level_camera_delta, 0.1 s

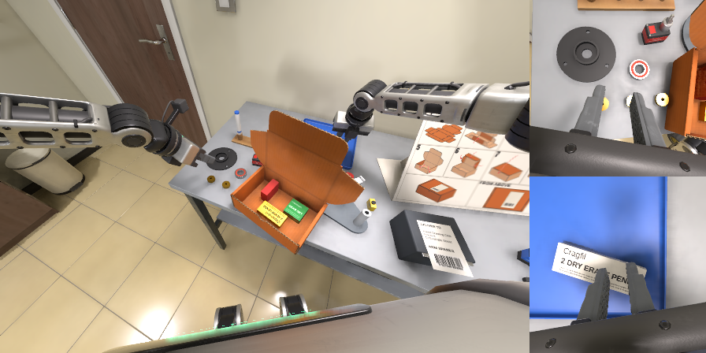R 284 424 509, 6 94 32, 98 1 -22, 21. L -170 364 361, 34 82 46, 78 3 -62, 30. Base. Head -8 52. Camera 494, 0 78 62, 100 0 0

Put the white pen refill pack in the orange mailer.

R498498500502482501506 L500500500 B500500500
